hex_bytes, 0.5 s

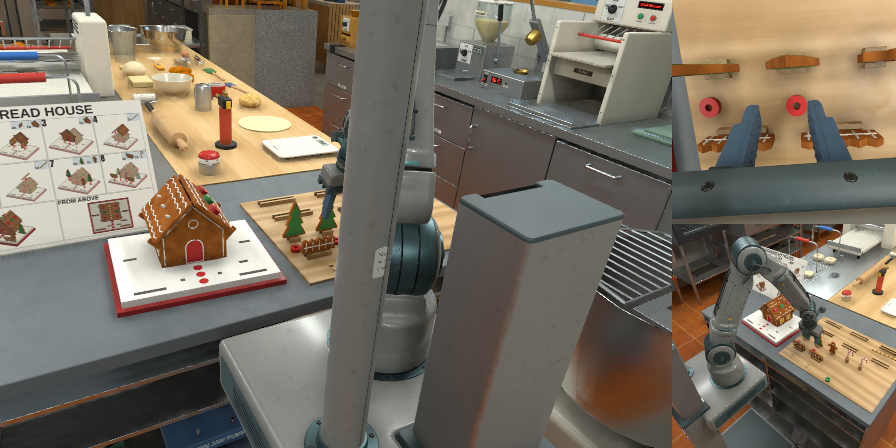R 38 515 1054, -19 96 20, 86 6 51, 38. Base. Camera 603, 4 46 89, 100 -8 0

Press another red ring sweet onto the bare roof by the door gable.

78686692177F8207F5A78800800800
